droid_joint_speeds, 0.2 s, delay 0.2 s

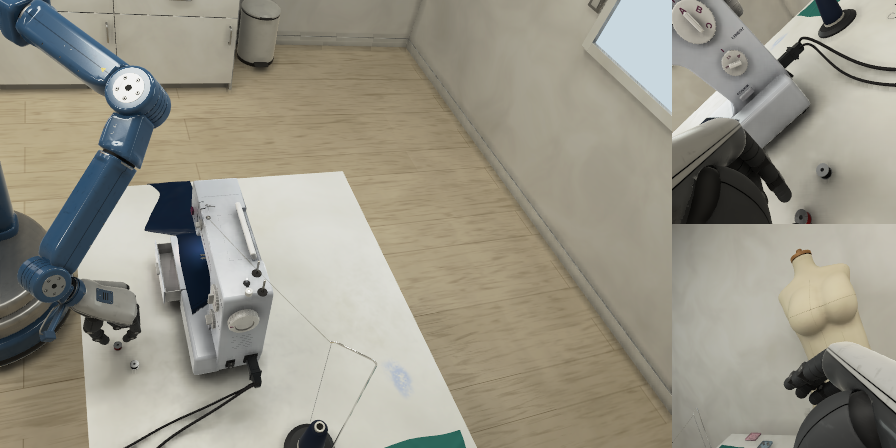R joints 46 13 -19 111 49 -63 52, 777 48 570, 13 89 -43, 93 5 37, 136, tips 21 -15 175, 30 148 177, 6 149 178, -18 150 173, -40 147 146. L joints 89 41 -124 86 -114 84 -42, 742 444 50, -6 1 -100, -8 -100 -1, 14, tips 21 -41 176, 22 -91 178, 9 -62 106, -14 -57 94, -31 -56 84. Torso joints 421. Camera 1547 444 1340, -60 38 -71, 32 92 22

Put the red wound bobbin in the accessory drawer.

[0.00, 0.00, 0.00, 0.00, 0.00, 0.00, 0.00, 0.00, 0.000, 0.000, 0.000, 0.000, 0.000, 0.000, 0.000, 0.000, 0.000, 0.000, 0.000, 0.000, 0.000, 0.000, 0.000, -0.04, -0.02, 0.00, -0.04, -0.02, -0.03, 0.01, 0.89, 0.000, 0.000, 0.000, 0.000, 0.000, 0.000, 0.000, 0.000, 0.000, 0.000, 0.000, 0.000, 0.000, 0.000, 0.000, 0.000]
